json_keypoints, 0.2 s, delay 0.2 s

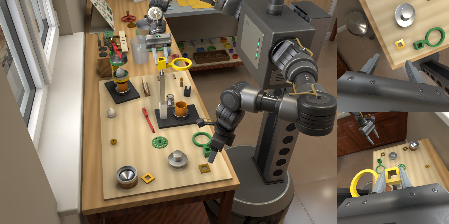R 538 19 342, -1 76 -65, 100 2 0, 34. L 402 419 163, 15 -10 -98, -57 -82 0, 72. Base. Camera 701 1213 1046, -12 -76 -63, -99 17 -2
{"right": {"points": [539.2, -72.1, 419.8, 511.0, 18.9, 342.1, 564.8, 19.9, 342.3]}, "left": {"points": [384.5, 431.0, 281.4, 375.9, 381.2, 163.3, 428.5, 456.3, 163.4]}, "base": [0.0, 0.0, 0.000]}

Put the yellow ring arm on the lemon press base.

{"right": {"points": [539.7, -72.5, 398.0, 514.7, 19.4, 321.6, 560.1, 20.2, 321.3]}, "left": {"points": [384.4, 431.0, 281.4, 375.9, 381.1, 163.3, 428.4, 456.2, 163.4]}}
